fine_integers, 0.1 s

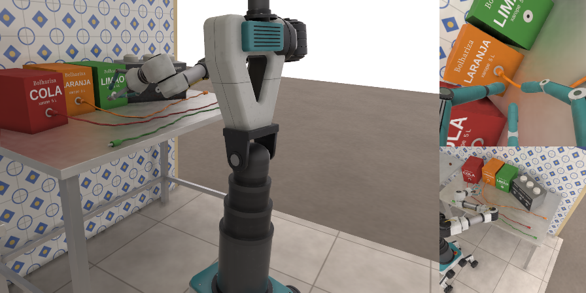R 629 75 935, 90 12 -42, -41 -6 -91, 27, tips 0 -20 200, 17 10 199, -17 10 199. Base. Camera -533 671 1178, 66 -67 -33, -70 -71 4
62923,7528,93535,-16049,13950,-9045,2722,0,-1967,19966,1742,1017,19937,-1727,1043,19930,0,0,0

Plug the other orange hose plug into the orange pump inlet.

63624,657,93764,-15222,14234,-9734,2751,0,-1892,20007,1803,1024,19986,-1694,1034,19921,6,-8,-2
